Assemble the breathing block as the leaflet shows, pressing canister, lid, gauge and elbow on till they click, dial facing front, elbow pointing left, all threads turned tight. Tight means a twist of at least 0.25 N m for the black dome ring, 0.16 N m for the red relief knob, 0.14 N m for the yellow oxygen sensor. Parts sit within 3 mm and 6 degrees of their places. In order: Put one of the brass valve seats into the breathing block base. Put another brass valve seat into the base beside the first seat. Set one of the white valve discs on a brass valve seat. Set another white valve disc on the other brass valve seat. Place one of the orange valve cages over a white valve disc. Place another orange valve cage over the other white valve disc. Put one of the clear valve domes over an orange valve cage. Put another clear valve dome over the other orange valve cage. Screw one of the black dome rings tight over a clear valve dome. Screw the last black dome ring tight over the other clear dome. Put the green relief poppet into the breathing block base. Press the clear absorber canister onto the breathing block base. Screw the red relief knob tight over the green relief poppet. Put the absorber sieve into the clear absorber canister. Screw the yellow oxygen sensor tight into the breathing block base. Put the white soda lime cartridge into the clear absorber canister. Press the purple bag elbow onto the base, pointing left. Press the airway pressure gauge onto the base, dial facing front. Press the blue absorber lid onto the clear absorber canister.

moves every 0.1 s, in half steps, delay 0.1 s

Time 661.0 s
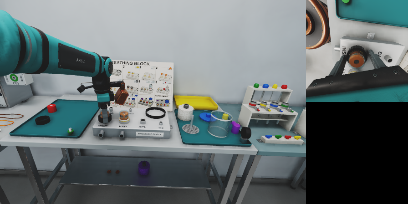C524 R451593401500600500456500590068

R500498497502352501500
R500498497500354500500
R499498498500354500500
R499498498500352500500
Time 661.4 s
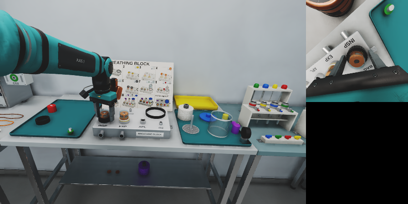C524 R451593401500600500404500529068

R500498498500352500500
R500498498500352500500
R499496497500352500500
R499496497500352500500
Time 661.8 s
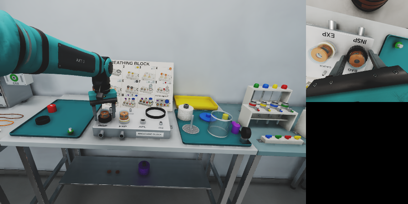C524 R451593401500600500414500450068

R499496499500352500500
R499498498500378500500
R499498498500422500500
hold
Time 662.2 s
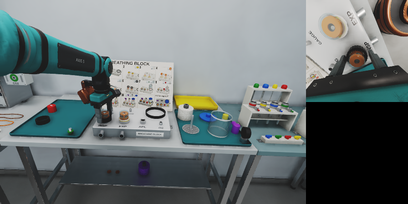C524 R451593401500600500476500403068

R500498498500488500500
hold
hold
hold
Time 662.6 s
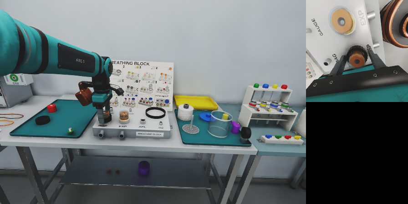C524 R451593401500600500492500400068

R500498498500500500486
hold
hold
hold
R500496498500508500496
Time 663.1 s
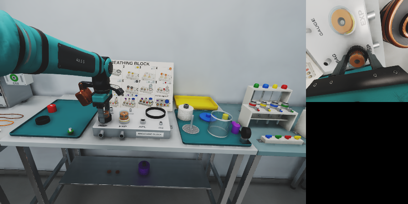C524 R451593401500600500492500400058

R500498498500546500500
R500498498500590500500
R500498498500626500500
R499498498500640500500
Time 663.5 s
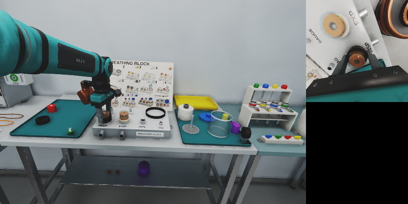C524 R451593401500600500464500407058

R499498498500646500500
R499498498500646500500
R498498499502648501500
R499498497502648501500
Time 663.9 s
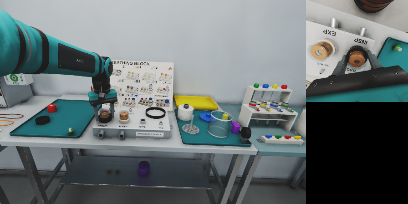C524 R451593401500600500408500461058

R499498498502648501500
R500498498500648500500
R500498498500648500500
R499498498500648500500
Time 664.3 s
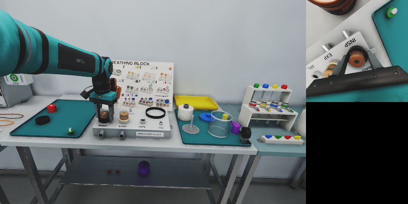C524 R451593401500600500409500541058

R499498498500648500500
R499498499500648500500
R498498499500648500500
R499498497500648500500
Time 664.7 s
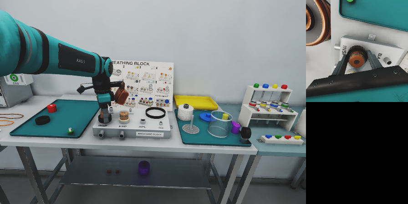C524 R451593401500600500469500595058

R498498498502648500500
R500498498502648500500
R500498498502648500500
R499498498500648500500
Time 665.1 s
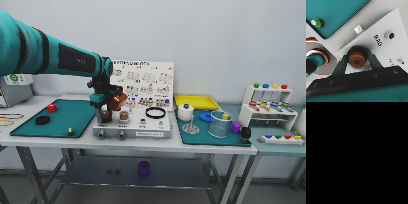C524 R451594401500600500548500587058

R499498498500648500500
R499498499500640500500
R498498499500602500500
hold
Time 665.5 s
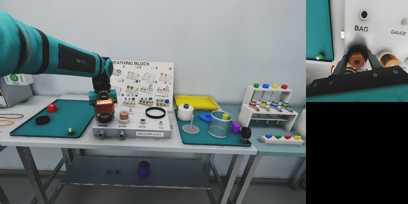C524 R451594401500600500597500526058

hold
hold
hold
hold
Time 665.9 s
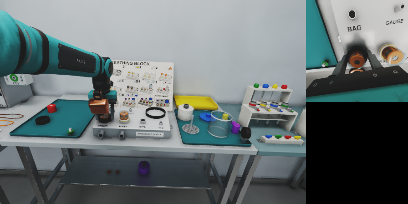C524 R451594401500600500600500510058

R500496498500500500510
hold
hold
hold
R498498498500476498500
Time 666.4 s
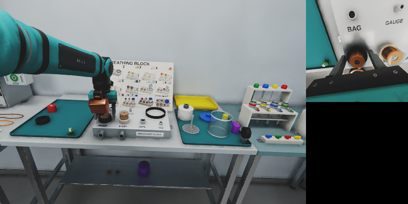C524 R451593401500600500600500510068

R498498498500432498500
R498498498500390500500
R500498498500364500500
R501498498500356500500
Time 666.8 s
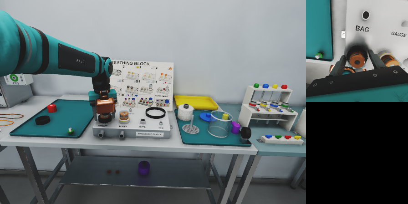C524 R451594401500600500589500546068

R499498497500352500500
R499498499500352500500
R499496498500352500500
R499496498502352499500
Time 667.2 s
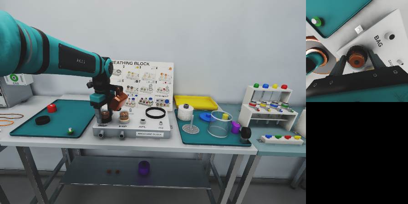C524 R451594401500600499527501596068

R500496498502352500500
R498498496502352500500
R499498498500354500500
R499498497500354500500
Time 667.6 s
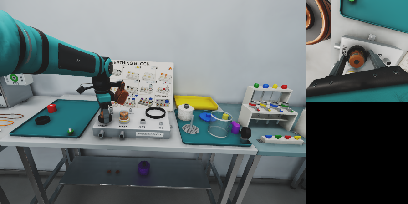C524 R451594401500600500447500585068

R500498497500352500500
R500498497500352500500
R499498498500352500500
R499496498500352500500
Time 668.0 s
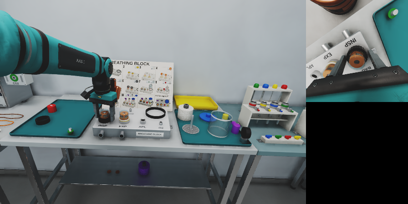C524 R451594401500600500402500519068

R500496498500352500500
R500496498500352500500
R499498497500352500500
R498498499500352500500
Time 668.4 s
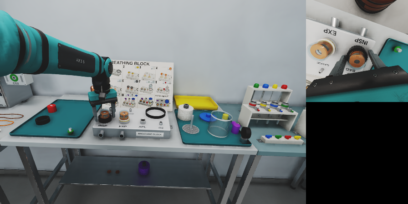C524 R451593401500600500419500441068

R499498499500352500500
R499498498500378500500
R499498498500422500500
hold
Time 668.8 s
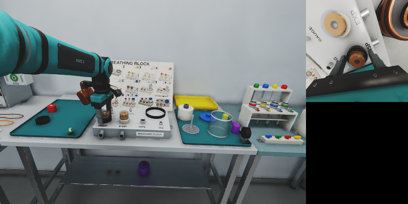C524 R451594401500600500483500401068

hold
hold
hold
R500496498500500500486
hold
